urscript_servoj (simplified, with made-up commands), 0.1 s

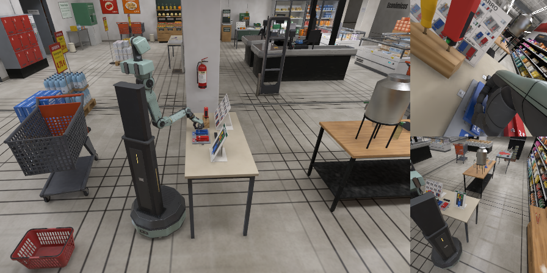R joints 22 6 90 -27 -71 48, 541 -262 907, 0 0 -100, 39 -92 0, 0, tips 22 44 129, 25 66 130, 8 53 80, -13 50 72. Torso joints 823. Base. Camera -1429 -1126 2133, 79 32 -52, 37 -93 0
servoj([0.3771, 0.1090, 1.5711, -0.4708, -1.2322, 0.8460])
rq_move(255)
set_thumb([0.022, 0.044, 0.129])
set_index([0.025, 0.066, 0.130])
set_middle([0.008, 0.053, 0.080])
set_ring([-0.013, 0.050, 0.072])
set_torso([0.823])
set_base([0.000, 0.000, 0.0000])

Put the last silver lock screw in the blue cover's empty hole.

servoj([0.3771, 0.1092, 1.5645, -0.4718, -1.2264, 0.8493])
set_thumb([0.022, 0.047, 0.127])
set_index([0.025, 0.064, 0.129])
set_ring([-0.013, 0.049, 0.072])
set_base([0.000, 0.000, 0.0001])
